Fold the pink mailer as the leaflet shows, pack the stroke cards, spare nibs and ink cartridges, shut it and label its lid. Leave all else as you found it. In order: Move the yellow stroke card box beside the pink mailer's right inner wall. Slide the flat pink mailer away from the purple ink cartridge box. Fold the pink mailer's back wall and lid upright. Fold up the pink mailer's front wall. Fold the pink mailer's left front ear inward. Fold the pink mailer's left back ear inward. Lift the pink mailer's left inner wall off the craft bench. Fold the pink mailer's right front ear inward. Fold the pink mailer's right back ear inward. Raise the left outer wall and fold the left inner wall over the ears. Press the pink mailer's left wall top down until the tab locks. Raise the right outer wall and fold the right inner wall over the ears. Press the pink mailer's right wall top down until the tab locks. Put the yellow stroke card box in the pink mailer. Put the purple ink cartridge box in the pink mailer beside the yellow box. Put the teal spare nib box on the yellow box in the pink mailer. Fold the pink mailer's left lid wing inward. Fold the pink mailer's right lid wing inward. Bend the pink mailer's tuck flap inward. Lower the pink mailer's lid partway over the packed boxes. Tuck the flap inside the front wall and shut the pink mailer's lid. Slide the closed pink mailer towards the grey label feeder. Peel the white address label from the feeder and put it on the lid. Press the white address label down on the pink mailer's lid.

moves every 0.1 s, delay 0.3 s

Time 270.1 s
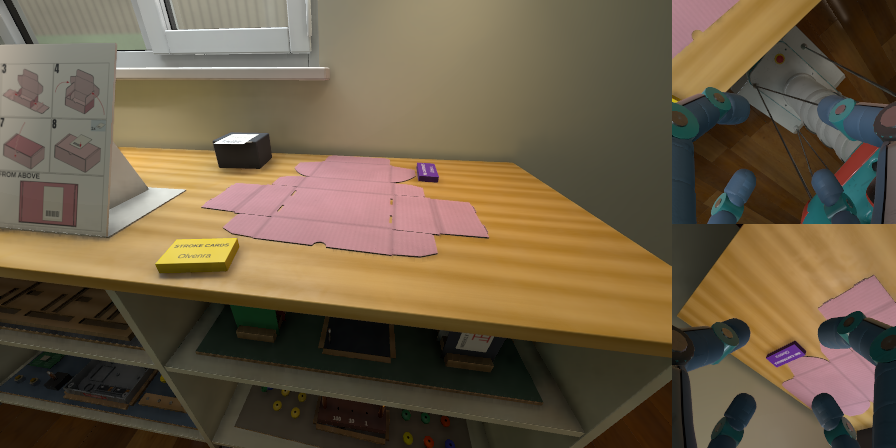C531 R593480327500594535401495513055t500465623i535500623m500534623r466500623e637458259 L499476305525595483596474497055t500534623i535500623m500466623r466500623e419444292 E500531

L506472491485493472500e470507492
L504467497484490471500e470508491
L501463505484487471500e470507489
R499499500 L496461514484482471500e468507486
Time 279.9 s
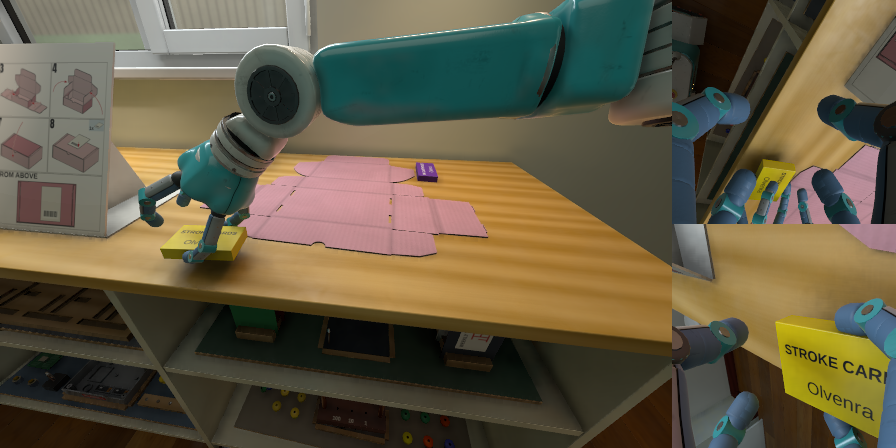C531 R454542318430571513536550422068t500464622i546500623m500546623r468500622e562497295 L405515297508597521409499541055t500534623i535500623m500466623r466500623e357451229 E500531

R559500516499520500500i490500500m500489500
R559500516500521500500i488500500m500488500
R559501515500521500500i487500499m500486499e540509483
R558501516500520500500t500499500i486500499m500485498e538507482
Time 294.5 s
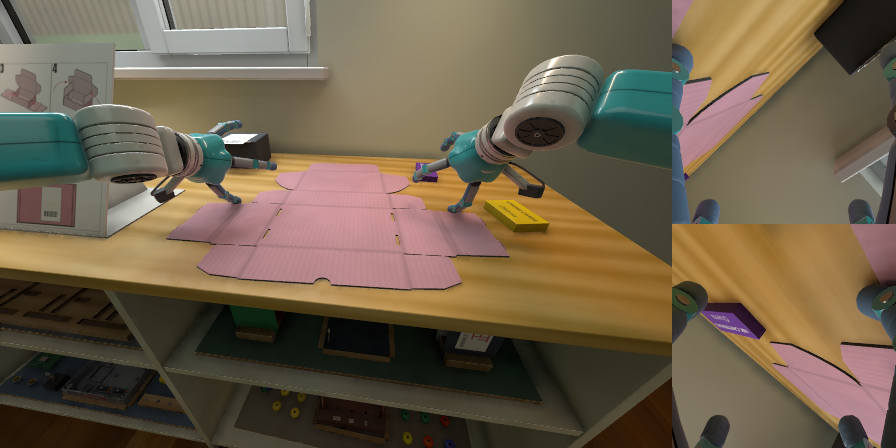C531 R552543360494564577400500492110t500438623i560500624m500561623r439500623e613514274 L451539362517537591402500519126t500573623i571500624m500427623r427500623e384512270 E500531

R497501488i513500496 L497502477i513500494
R498501490 L497502482i513500493
R498501492 L498502486i513500493
L498501491499500500500i514500493
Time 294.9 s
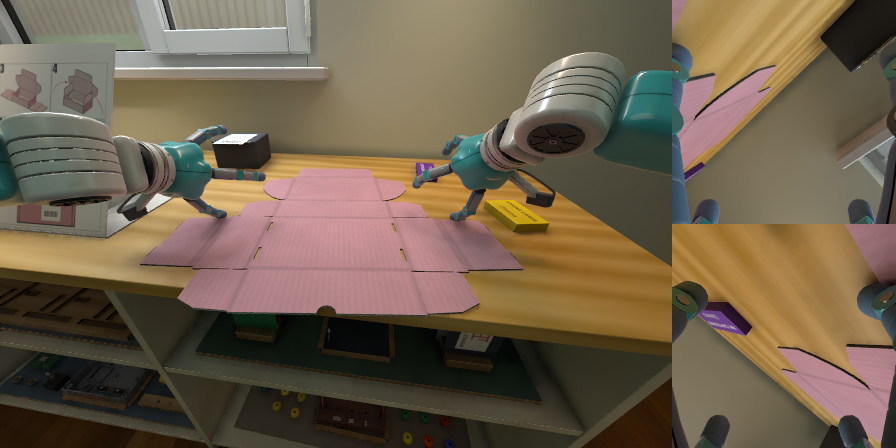C531 R551543354494564577400500492110t500438623i560500624m500561623r439500623e614515272 L449539350517537591402500519126t500573623i571500624m500427623r427500623e379514263 E500531

Li514500493
hold
Ri512500497 L500502498
R500501498 Li513500493
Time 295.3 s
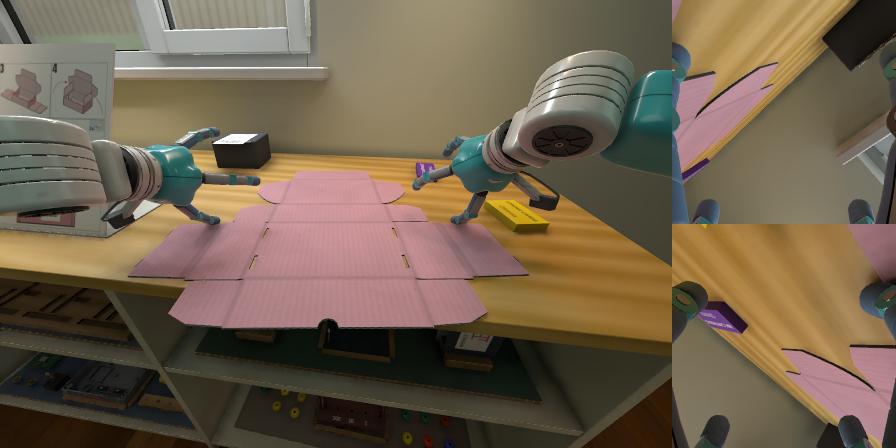C531 R550543352494564577400500492110t500438623i561500623m500561623r439500623e614516272 L449539347517537591402500519126t500573623i572500623m500427623r427500623e377514261 E500531

R500496499 L500496499
R500488500t500504500i502500499m500495500r504500500 L500489500t500496500i503500497m500504500r504500500
R500478503t500512500i489500500m500488500r512500500 L500479503t500488500i491500501m500512500r512500500
R499471507500501502500i485500501m500487500r512500500 L502472506499501502500t500488500i489500504
R495477510494502512500t500508500i486500501m500488500r512500500 L516481511494504510500t500490499i491500502m500510499r510500499
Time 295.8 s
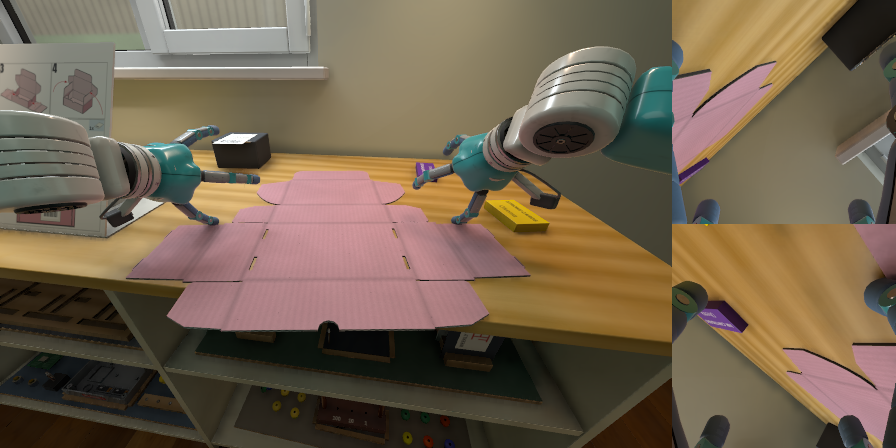C531 R550541352494565576400500492108t500439623i567500622m500560623r439500623e614515272 L449537347517538591402500519126t500572623i579500620m500429623r429500624e377513262 E500531

R490487512487503522500t500504500i487500501m500488500r512500500 L531494516489507518500t500494500i487500501m500510500r510500500
R490493515485504527500t500503500i487500500m500488500r512500500 L539499518487509522500t500495500i487500500m500511500r511500500
R490493515485504528500t500504500i488500500m500490500r511500500 L540500517486510523500t500496500i488500500m500512500r511500500
R491493514485504528500t500507500i489500500m500495500r505500500 L540501516486510523500t500495500i488500500m500511500r511500500
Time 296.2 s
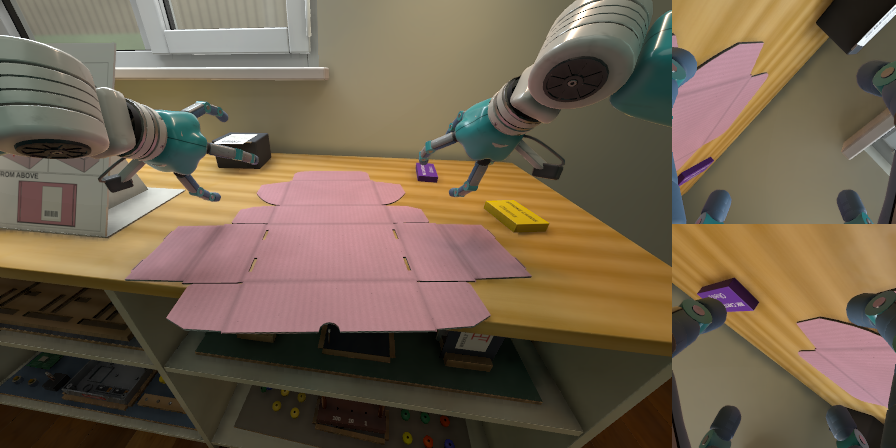C531 R548533356485570570402482496081t500451623i550500623m500545623r454500623e613511276 L456531352516548586404488525101t500558623i564500623m500443623r443500623e383504273 E500531

R491494515485504528500t500508500i495500500m500496500r504500500 L540503516487509523500t500494500i488500500m500512500r511500500
R492496515485504528500t500505500i499500500m500499500r502500500 L539505516488508521500t500493500i488500500m500512500r512500500
R493498515485504528500t500509498i485500496m500484496r516500496 L537509516490507518500t500492500i488500500m500505500r505500500
R493504514486503525500t500503500i498500500m500499500r501500500 L535516515496505511500t500491500i490500500m500505500r505500500
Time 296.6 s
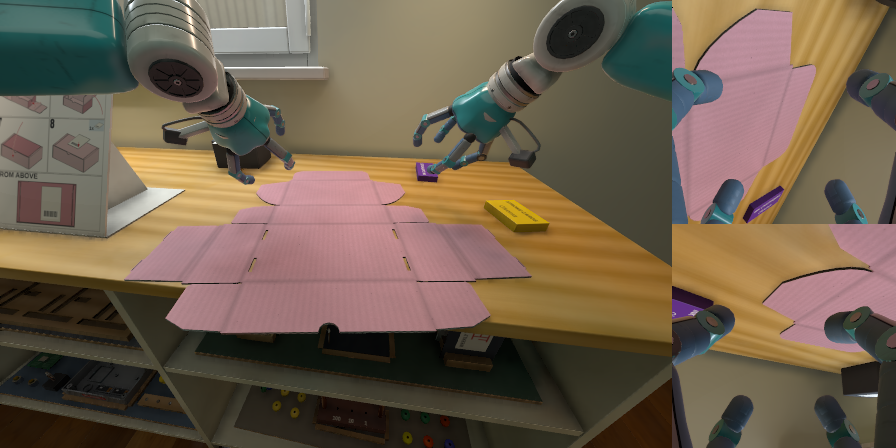C531 R544531362461573556415448509067t500457623i538500623m500537623r463500623e610511278 L471532359509567574415466541084t500553623i551500623m500455623r454500624e398495287 E500531

R493512512489503521500t500507499i491500498m500492498r508500498 L532522515502502504500t500491500i495500500r504500500
R492527508494502512500t500501501i505500502m500506502r494500502 L530526516504500500500t500499500r503500500
R492539505498501504500i504500501m500505501r495500501 L528525514504499500500t500490498i484500496m500516496r517500496
R495532502 L517519507503500500500t500496500i498500500m500501500r501500500
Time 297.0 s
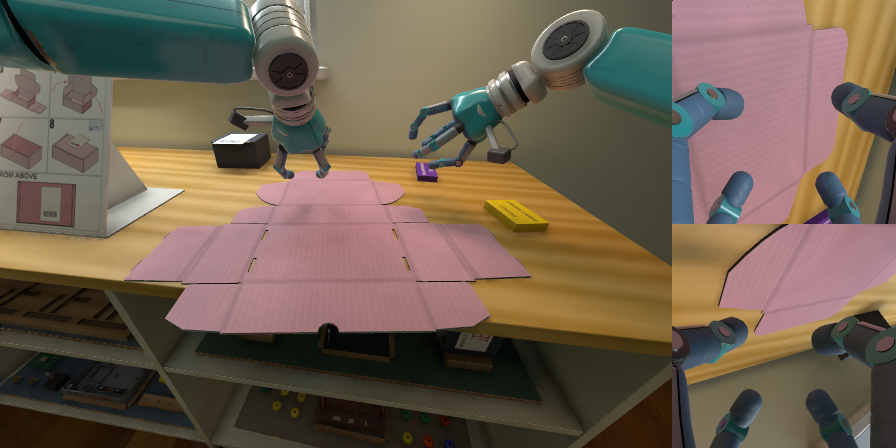C531 R539533369434562542445422529052t500465623i530500622m500530622r470500622e601515280 L489540367499575566429453552063t500541623i537500623m500464623r463500624e427492296 E500531

R497518500 L505513502t500497500i497500500m500501500r501500500
R498511500 L499510500t500500501i506500501m500493501r493500501
R498510500 L500509499
R499506499 L500509499t500499500
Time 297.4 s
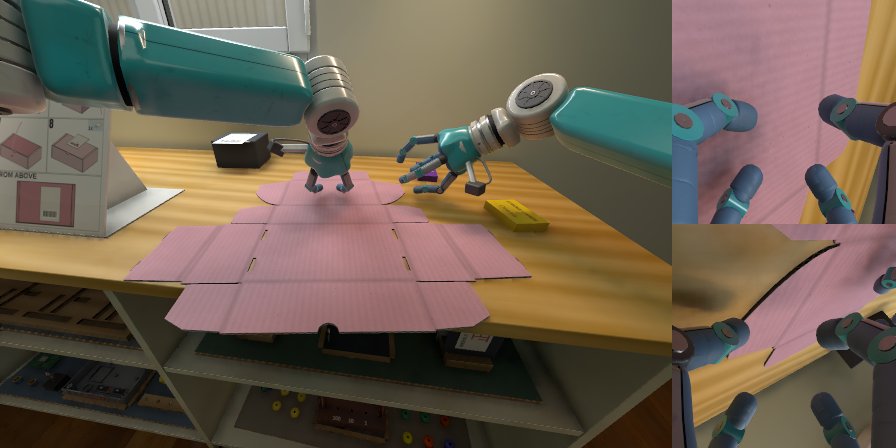C531 R537546371432560541448420531056t500465623i534500623m500534623r466500623e596519280 L497549371499572569429451550052t500535623i531500622m500470623r469500623e439497294 E500531

L500511499i503500501
R500502500 L500512499m500495501
Rt500496501 Li505500502m500494502
Rt500495501 Li507500503m500492503
